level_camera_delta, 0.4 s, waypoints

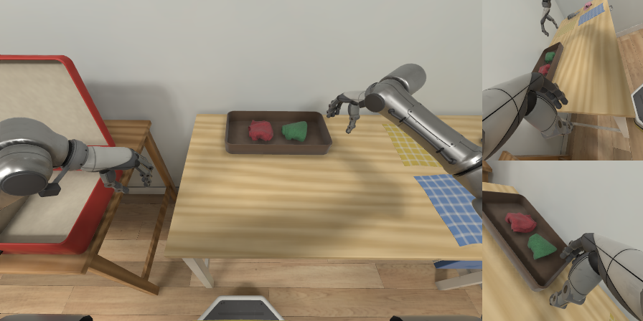R 353 476 577, 0 100 0, -34 -1 94, 78, tips 11 4 134, 25 98 135, 7 97 135, -11 98 132. L -285 465 301, 0 100 0, -83 0 -56, 36, tips 14 -24 135, 25 -77 136, 6 -77 135, -12 -77 131. Base. Head 0 50. Camera 1468, 0 77 64, 100 0 0

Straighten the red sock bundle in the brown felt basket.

R491500504500501500512t499493500i500508500m500508500r500508500 L500500500500500500500t500501499m500500500
